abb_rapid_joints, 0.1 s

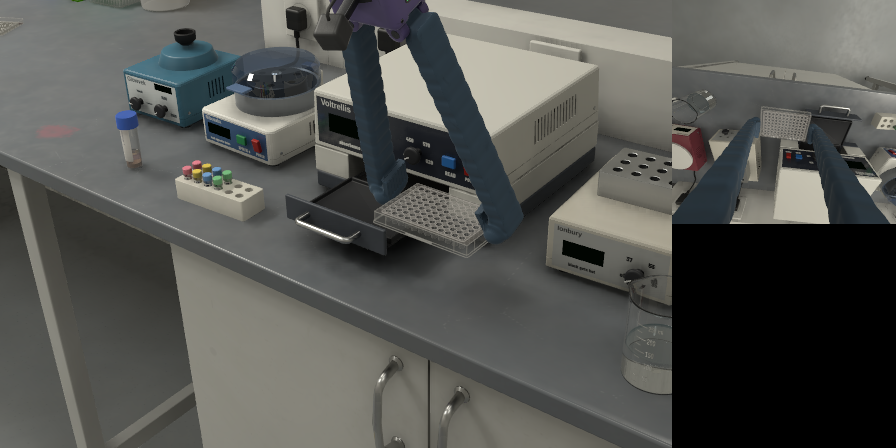R joints 59 57 76 12 26 -23, 582 -832 111, 27 -26 -93, 71 70 0, 123. Torso joints 365. Camera -329 -662 621, 86 -5 -50, -9 -100 -5
MoveAbsJ [58.6,57.2,75.9,11.8,26.0,-23.0], vmax, fine, tool0;
g_MoveTo 123.0;
Set_torso [364.7];

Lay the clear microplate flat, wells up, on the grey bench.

MoveAbsJ [61.1,57.6,75.4,12.7,26.4,-26.2], vmax, fine, tool0;
g_MoveTo 118.4;
